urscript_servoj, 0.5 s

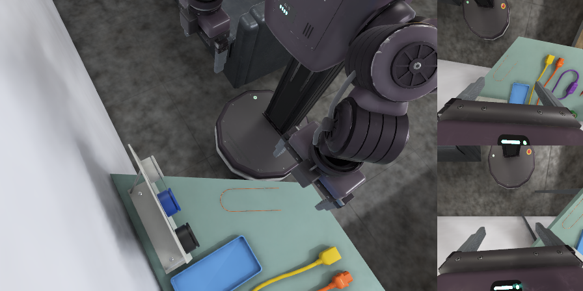R joints 157 18 -122 117 -53 52 -172, 370 -48 1078, 0 0 -100, 0 100 0, 110. L joints -8 136 28 115 -80 47 135, 393 303 1100, 0 0 -100, 0 100 0, 110. Torso joints 660. Base. Camera 611 303 1577, -25 -26 -93, -82 57 6
servoj([2.7319, 0.3211, -2.1303, 2.0441, -0.9319, 0.9087, -3.0032]) # right
rq_move(0) # right
servoj([-0.1352, 2.3750, 0.4961, 2.0090, -1.3989, 0.8250, 2.3521]) # left
rq_move(0) # left
set_torso([0.660])
set_base([0.000, 0.000, 0.0000])

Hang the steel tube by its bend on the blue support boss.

servoj([2.7292, 0.3207, -2.1321, 2.0436, -0.9310, 0.9067, -3.0040]) # right
servoj([-0.1354, 2.3740, 0.5006, 2.0366, -1.3432, 0.7969, 2.4138]) # left
